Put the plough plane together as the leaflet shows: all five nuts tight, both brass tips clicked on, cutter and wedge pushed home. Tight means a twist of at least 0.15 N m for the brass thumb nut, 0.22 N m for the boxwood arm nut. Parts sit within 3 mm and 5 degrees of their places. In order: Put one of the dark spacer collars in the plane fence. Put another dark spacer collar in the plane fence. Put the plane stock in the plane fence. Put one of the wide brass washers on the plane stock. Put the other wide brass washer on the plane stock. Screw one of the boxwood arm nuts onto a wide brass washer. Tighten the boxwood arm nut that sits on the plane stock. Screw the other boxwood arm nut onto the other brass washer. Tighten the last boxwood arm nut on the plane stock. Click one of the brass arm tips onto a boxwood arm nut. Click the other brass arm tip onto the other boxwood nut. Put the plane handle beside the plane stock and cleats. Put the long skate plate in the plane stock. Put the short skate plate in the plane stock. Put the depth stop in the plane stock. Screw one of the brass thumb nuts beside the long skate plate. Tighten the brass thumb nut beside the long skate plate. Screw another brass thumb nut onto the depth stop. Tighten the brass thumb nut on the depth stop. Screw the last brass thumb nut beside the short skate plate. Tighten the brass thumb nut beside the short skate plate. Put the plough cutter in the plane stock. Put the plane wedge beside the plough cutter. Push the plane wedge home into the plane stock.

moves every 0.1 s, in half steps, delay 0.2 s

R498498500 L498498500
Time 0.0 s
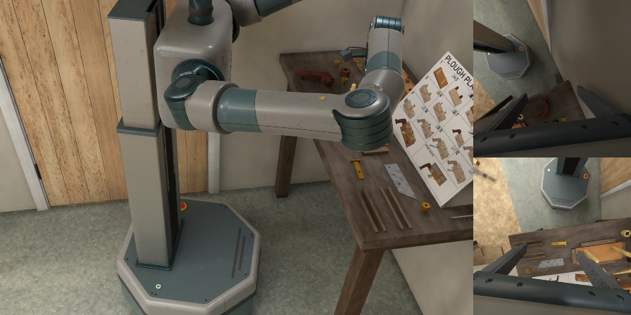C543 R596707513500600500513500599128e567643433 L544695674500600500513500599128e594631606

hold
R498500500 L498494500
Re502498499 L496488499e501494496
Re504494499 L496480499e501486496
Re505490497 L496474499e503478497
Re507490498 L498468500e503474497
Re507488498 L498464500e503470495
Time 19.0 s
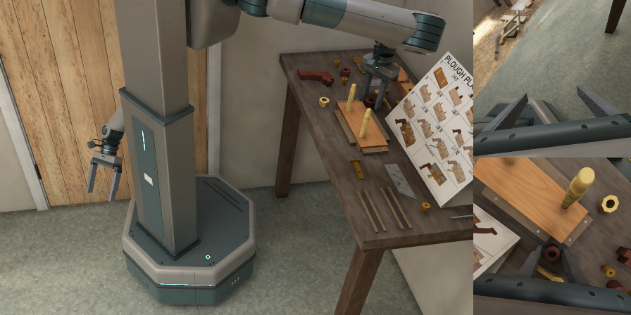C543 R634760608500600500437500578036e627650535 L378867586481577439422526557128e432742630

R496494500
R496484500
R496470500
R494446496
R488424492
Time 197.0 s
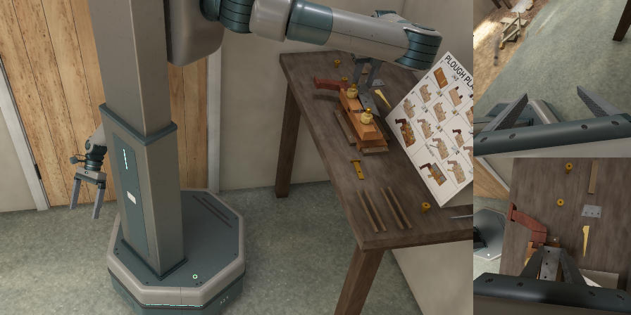C543 R619739603498599516599500515043e615647511 L366867563481577439422526557128e421742607

hold
hold
hold
hold
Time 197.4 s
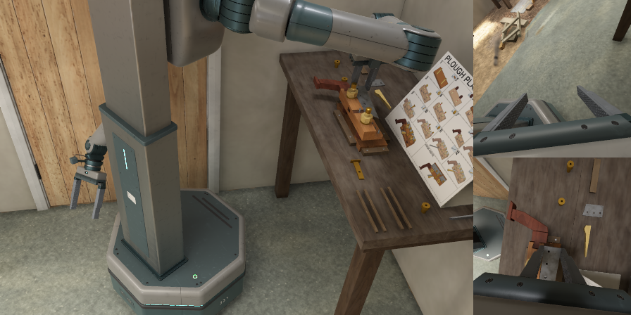C543 R619741602498599517599499516043e615648511 L366867563481577439422526557128e421742607

R496498500500500500510
R496498500500500500506
hold
hold
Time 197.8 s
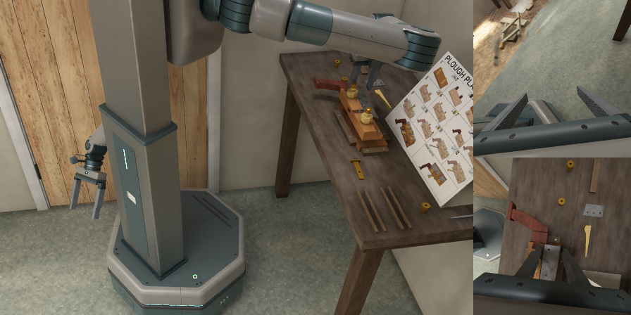C543 R619741602498599517599499516052e615648511 L366867563481577439422526557128e421742607

R498490502500500500539
R500478504
R513466522498500498500
R529460549494500498500
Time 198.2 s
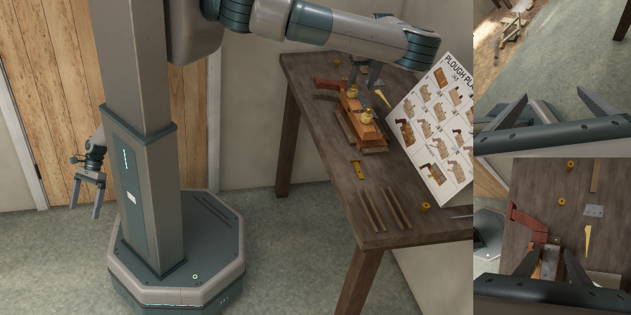C543 R619740603498599517599500515076e615648511 L366867563481577439422526557128e421742607

R548460579490498498500e517480600
R561462602488498498500
R567478610488498498500
R569502612488498496500
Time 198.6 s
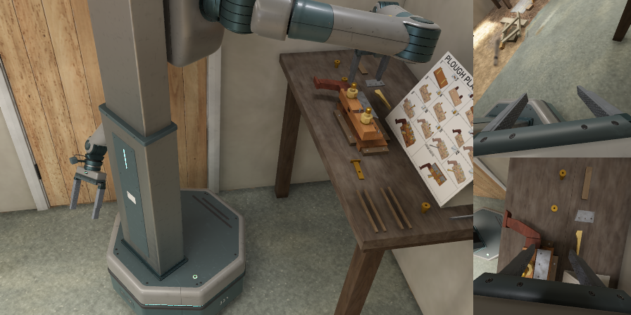C543 R624735611498599513599500516088e617646518 L366867563481577439422526556128e421742607

R567532606488498496500
R563558600488498494500
R556574593490498496500
R550582583490498494500
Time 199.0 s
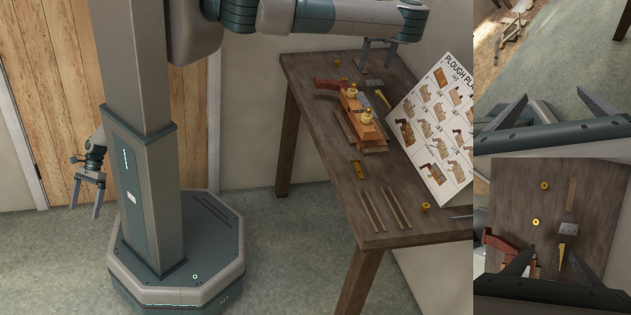C543 R636736629498600506598501517088e618646542 L366867563481577439422526556128e422742607

R540574565492498496500
R523562539
R510542518
R504522504
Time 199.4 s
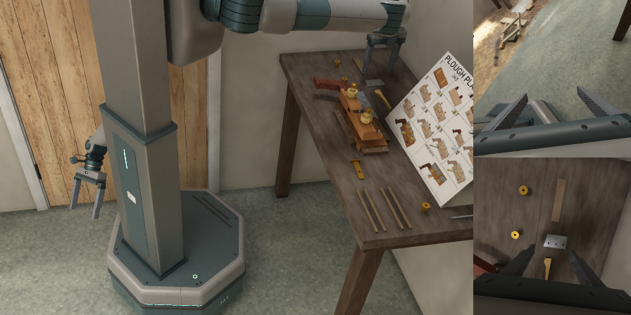C543 R645749643499600500598501518088e611655567 L366867563481577439422526556128e422742607

hold
hold
hold
R498498498500500498500
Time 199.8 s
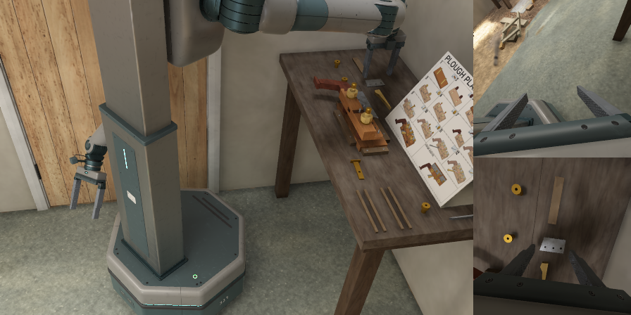C543 R646753644500600499598500519088e608659573 L366867563481577439422526557128e422742607

R498498498
hold
R498500498
R500508500
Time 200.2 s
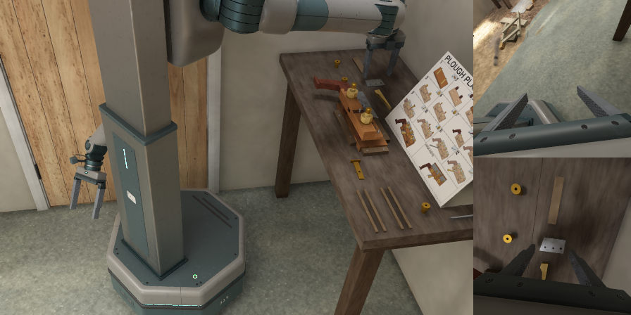C543 R646753644501600499598499519088e609659572 L366867563481577439422526556128e422742607

R500520500502500500500
R500536500
R498544500
R498542500500500500500
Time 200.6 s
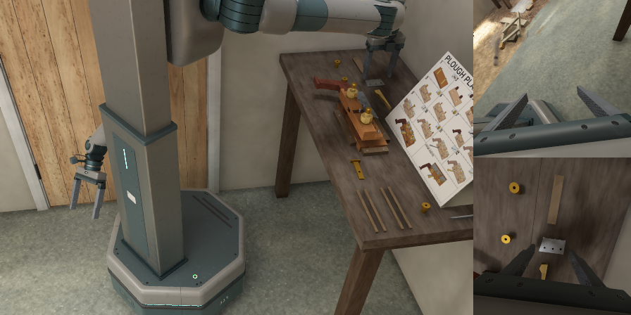C543 R646755644501600500598499519088e608660573 L366867563481577439422526556128e422742607

R498532500
R498518500
hold
hold
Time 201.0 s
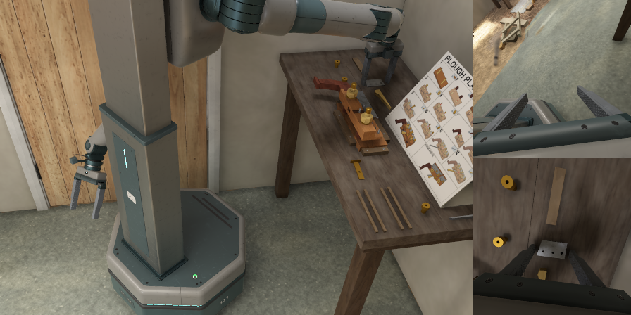C543 R646762644500600500598500519088e606664575 L366867563481577439422526556128e422742607

R498500498500500500460
R498500498500500500460
R498500498500500500460
R498500500500500500490
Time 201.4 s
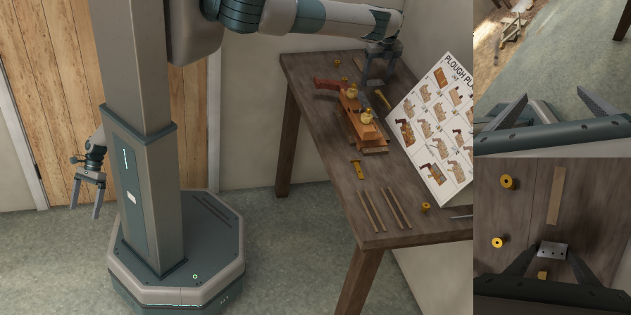C543 R646762644500600500598500519072e605665576 L366867563481577439422526557128e422742607

R498496498500500500490
R498486498500500500490
R498470496
R496452486500506500500
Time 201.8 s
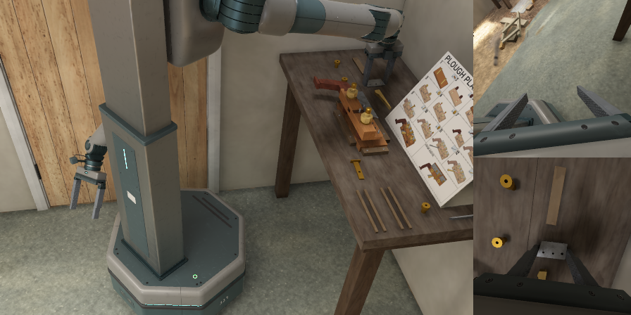C543 R646762644500600500598500519071e605665576 L366867563481577439422526556128e422742607

R491440470500516500500
R487440448500528500500
R484448430500538500500
R482454418500544500500
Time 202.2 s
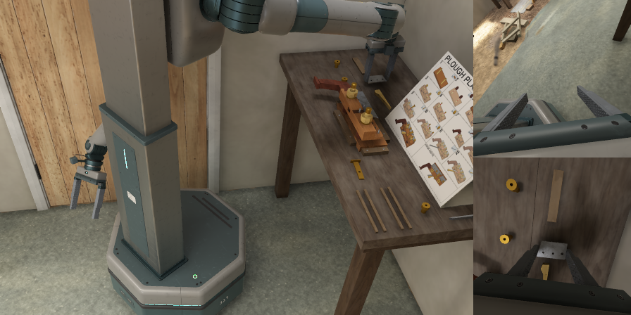C543 R645755641500600500599500514071e609661571 L366867563481577439422526556128e422742607

R480458412500546502500
R478460411500548502500e526464403
R478460411500548502500
R478462413500548500500
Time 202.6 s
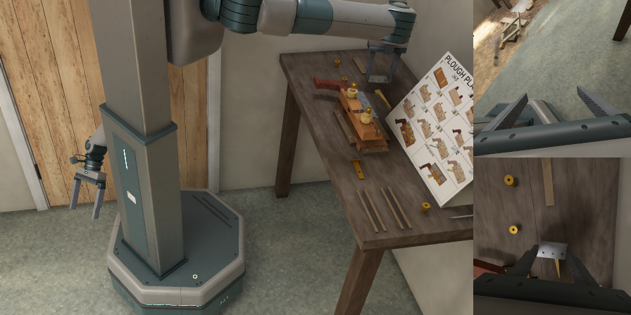C543 R643748628501600500599499489071e615655554 L366867563481577439422526556128e422742607

R478462413500548500500
R478464413498548502500
R478468411498548502500
R478474411500546502500
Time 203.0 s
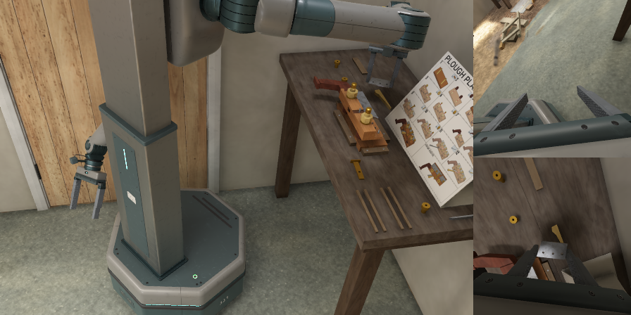C543 R639742614501600501592499462071e618649537 L366867563481577439422526557128e421742607

R478478411500546500500
R478484409500546500500
R478488409498548500500
R478494409498548500500
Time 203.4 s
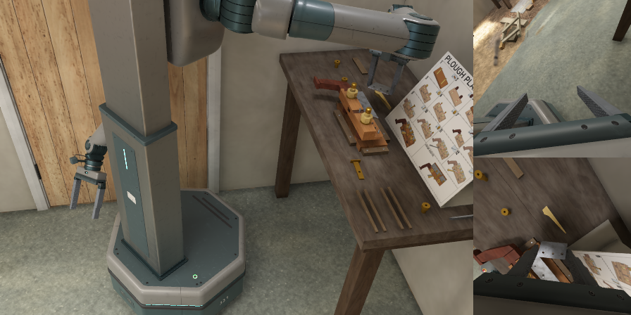C543 R636738599501600500579500438071e617646521 L366867563481577439422526557128e421742607

R476498409500548500500
R476502407500548502500
R476504405500548502500
R478504405500546500500e472490417
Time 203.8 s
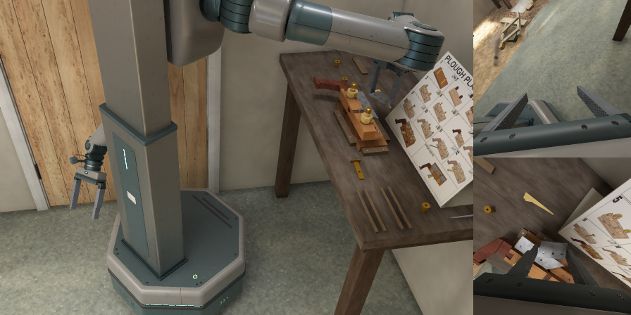C543 R633738583501600500558500419071e615645506 L366867563481577439422526557128e421742607

R478504407500546500500e470488421
R478504411500546500500
R478506415498544500500
R482508432498534500500
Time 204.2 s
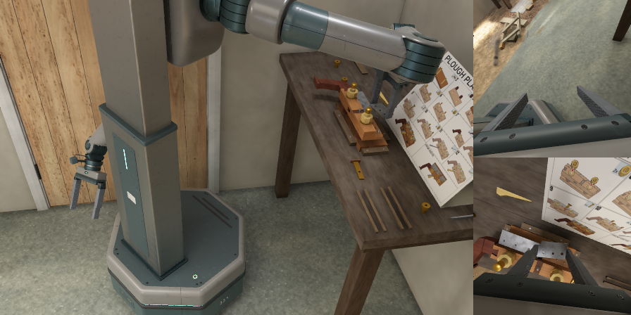C543 R629739568500600500534500406071e610643492 L366867563481577439422526557128e421742607

R487510454498522500500
hold
hold
R496500498500502500500
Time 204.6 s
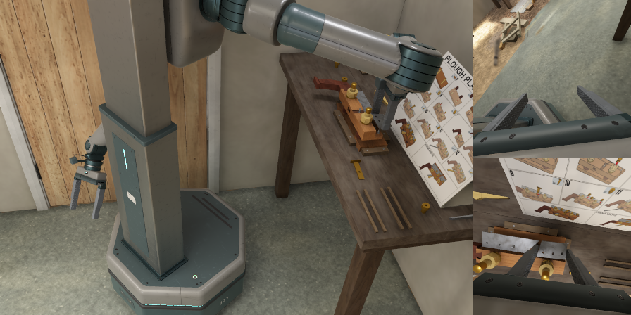C543 R626741557500600500516499401071e605643482 L366867563481577439422526557128e421742607

hold
hold
hold
R498496500
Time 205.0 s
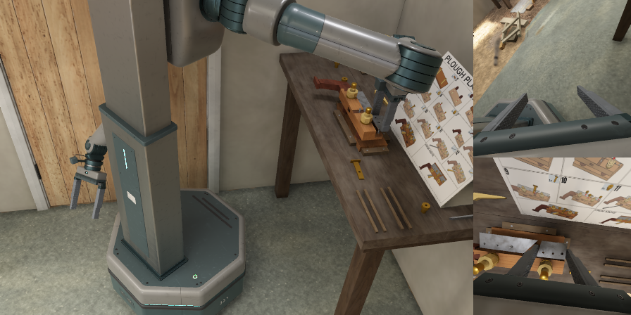C543 R626741556500600499514499401071e605643481 L366867563481577439422526557128e421742607

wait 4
R494500500500502500500
R490504498502502500500
R488508498502504500500
R490510498
R494510500
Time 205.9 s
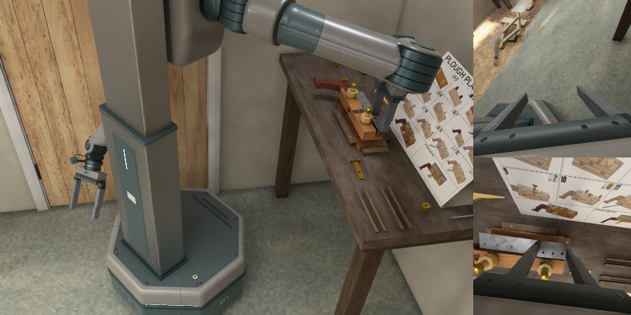C543 R626742556500600500514500401071e604643481 L366867563481577439422526557128e421742607

R496512502
R498512500
R496512500
R496510498
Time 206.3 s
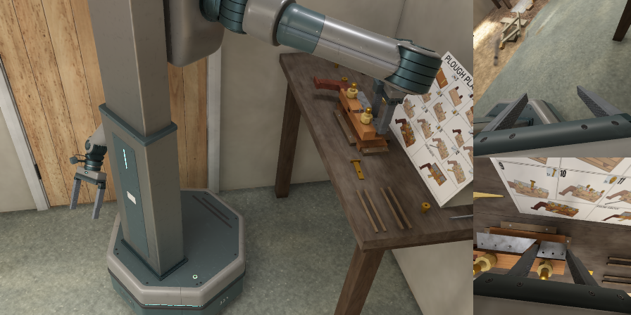C543 R625744556500600500513500401071e604644481 L366867563481577439422526557128e421742607

R496508500
R498504500
hold
hold
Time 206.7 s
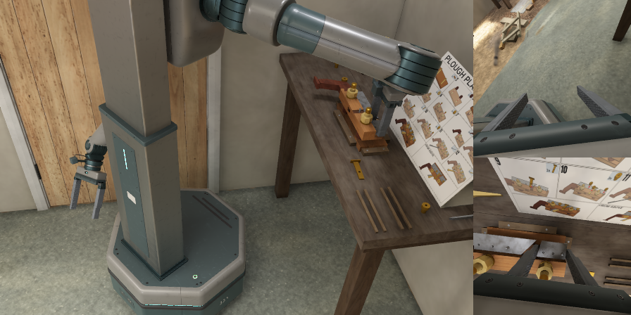C543 R625746556500600500513500401071e605644481 L366867563481577439422526557128e421742607

R498498500500500500510
R498498500500500500506
hold
hold
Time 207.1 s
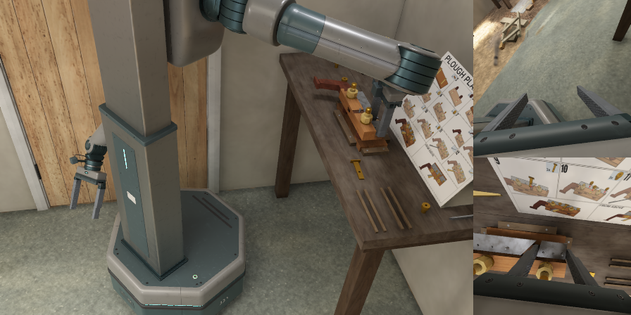C543 R625746556500600500513500401081e605644481 L366867563481577439422526557128e421742607

hold
R498488500
R498472500
R498446500
R496424498
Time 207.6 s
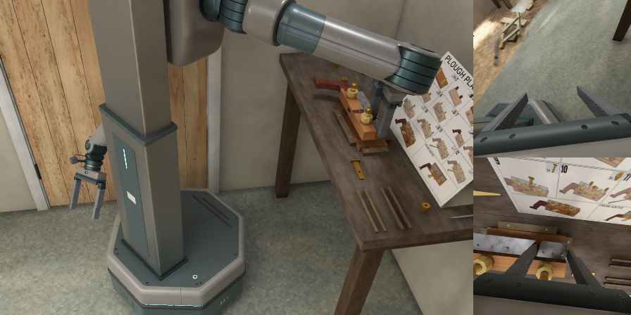C543 R625746556500600500513500401077e605644481 L366867563481577439422526557128e421742607

R498402494
R500392484500494500460
R503412462500470500460
R502444440500442500460
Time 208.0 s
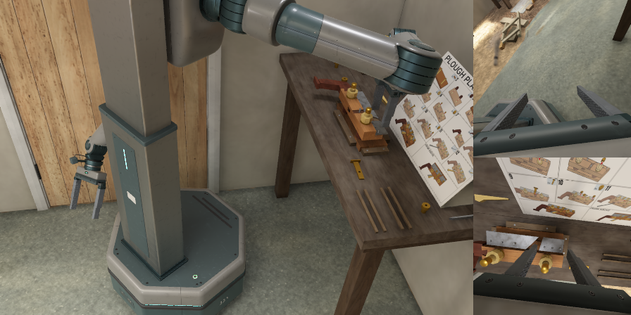C543 R625733556500600500513500401077e603642478 L366867563481577439422526557128e421742607

R496484426500420500490
R484514424500410500500
R468540431498406500500
R452556441498406500500
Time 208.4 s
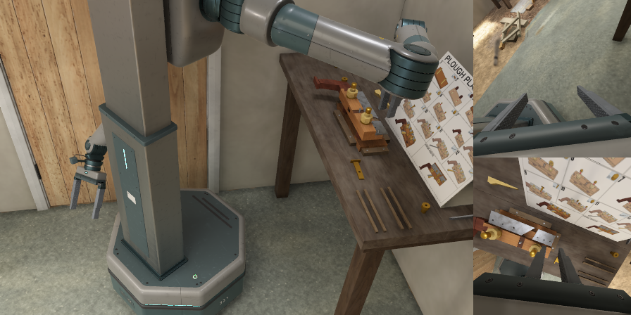C543 R625725546500600501544501410031e597638469 L366867563481577439422526557128e421742607

R443568449500406500500
R439572454500406500500
R439572454500406500500
R441570455500410500500
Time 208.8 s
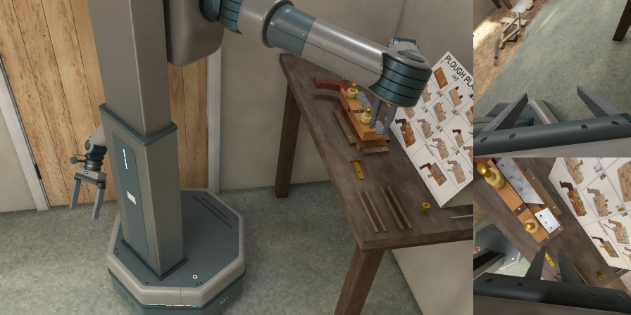C543 R618735536500600500584500446031e591638462 L366867563481577439422526557128e421742607

R449564461500420500500
R457556471500434500500
R472546481500458500500
R484536488500478500500
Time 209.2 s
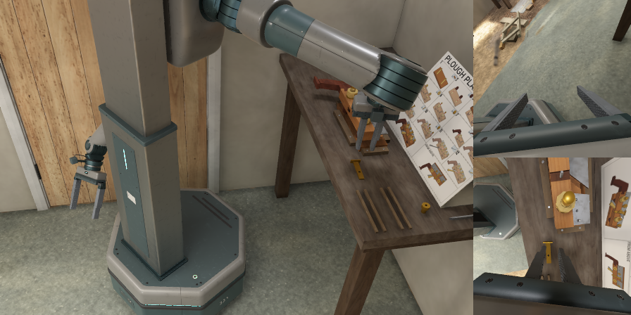C543 R609747529500600500600500493031e588638458 L366867563481577439422526557128e421742607

R492524496
R496510500
hold
hold
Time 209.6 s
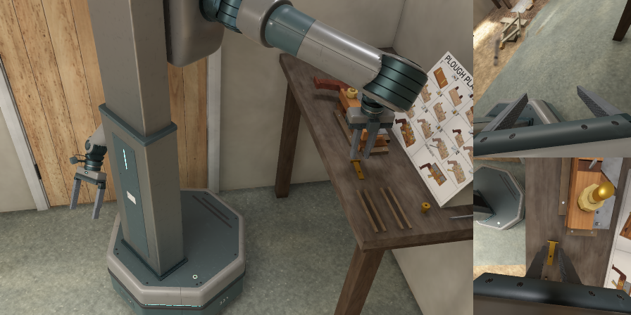C543 R606753527500600500600500507031e588639459 L366867563481577439422526557128e421742607

hold
R498508500
R500522502
R500538502
R498546502
R498542500
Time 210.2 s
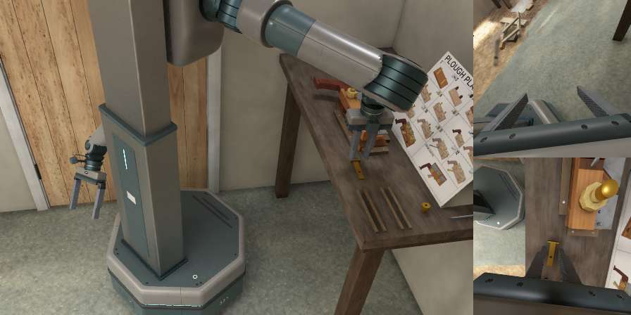C543 R606754527500600500600500507031e589639459 L366867563481577439422526557128e421742607

R498532500
hold
R498506500
hold
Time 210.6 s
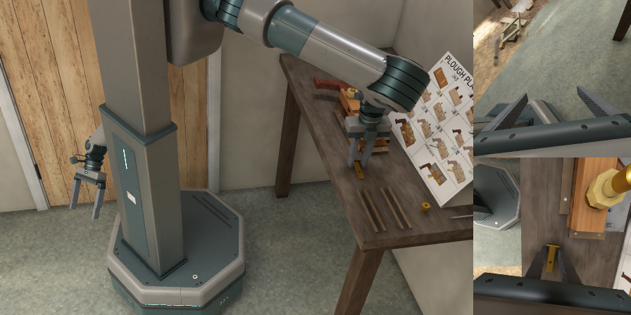C543 R606762527500600500600500507031e591642462 L366867563481577439422526557128e421742607

R498500500500500500469
hold
hold
hold
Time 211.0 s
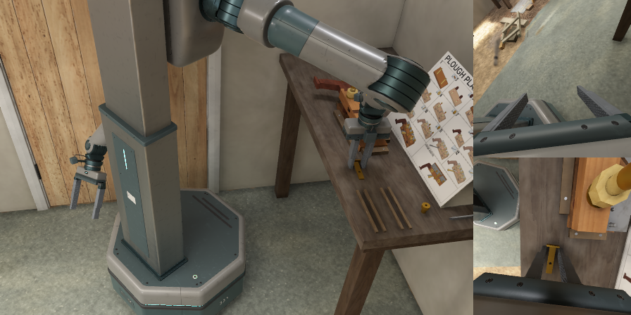C543 R606763527500600500600500507017e592642463 L366867563481577439422526557128e421742607

R498498500
R498486500
R496470502
R492448508500506500500
R486432516500516500500
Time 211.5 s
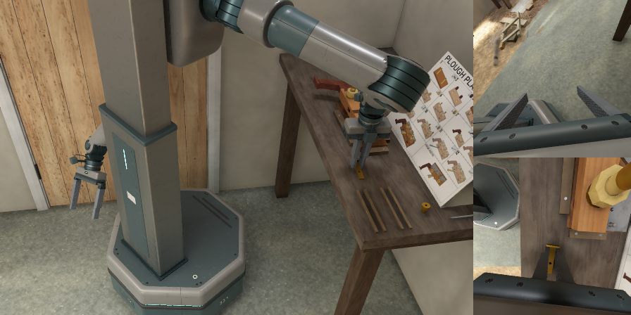C543 R606762527500600500600500507015e592642462 L366867563481577439422526557128e421742607

R479426529500528500500
R473428539500538500500
R467432545500544500500
R467432547500546500500
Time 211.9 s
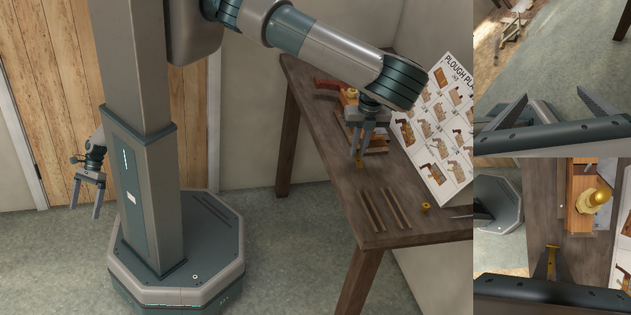C543 R604751530500600500600500497015e589640460 L366867563481577439422526557128e421742607

R463432547500548500500
R465432549500548500500
R467436551500548500500
R471442553500548502500
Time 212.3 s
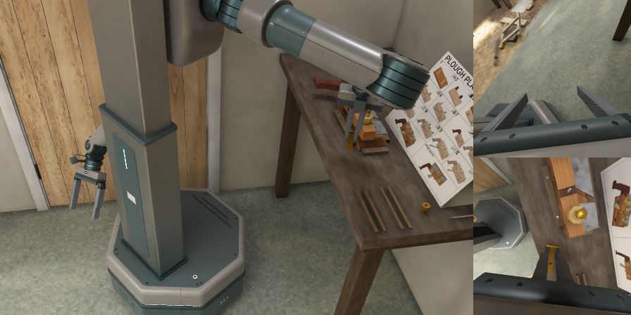C543 R599740538500600500595500470015e590639461 L366867563481577439422526557128e421742607

R479452559500548502500
R490462564500548500500
R504474572500548500500
R514484576500548500500e548512571
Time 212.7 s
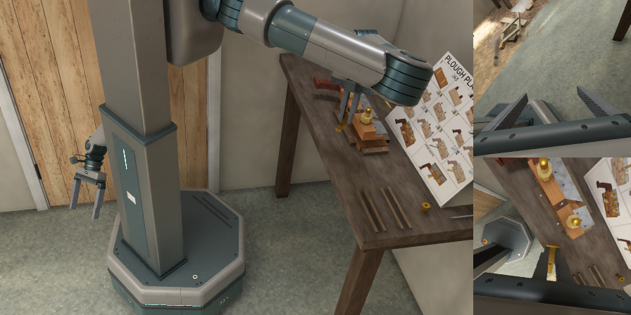C543 R595731547500600500584501445015e594640465 L366867563481577439422526557128e421742607

R526494573500548500500
R536502569500548500500
R546508561500548500500
R555512551500548498500
